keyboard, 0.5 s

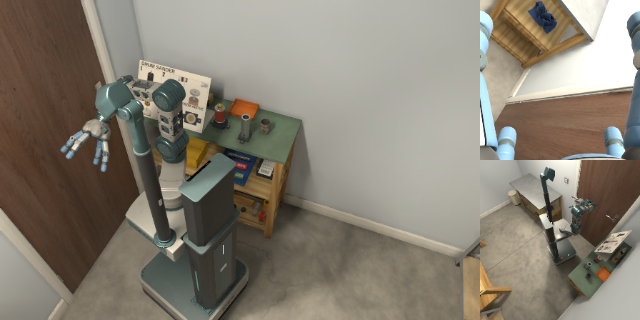R -577 1108 948, -40 56 -72, -90 -10 42, 160, tips 0 -93 158, 93 0 158, 0 93 158, -93 0 158. Base. Camera 1449, 2 76 65, 100 -3 0

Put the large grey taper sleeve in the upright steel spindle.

B 68 -11 -18.6
